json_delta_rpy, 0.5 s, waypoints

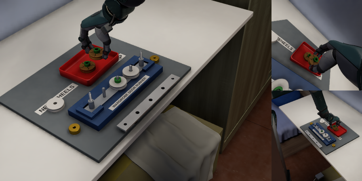R 327 -536 81, 1 -3 -100, 42 -91 3, 39, tips 15 19 124, 24 74 125, 7 73 125. Base. Camera 600 249 639, -34 -68 -65, -88 47 -3

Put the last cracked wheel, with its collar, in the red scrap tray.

{"arm": {"position": {"x": -17.5, "y": -48.9, "z": -46.5}, "rotation": {"roll": -0.3, "pitch": -0.4, "yaw": -3.5}, "grip": 0.26, "thumb": {"thumb_x": 1.0, "thumb_y": 9.3, "thumb_z": -1.3}, "index": {"index_x": -0.7, "index_y": -5.7, "index_z": -0.9}, "middle": {"middle_x": -0.1, "middle_y": -4.4, "middle_z": -1.1}}}
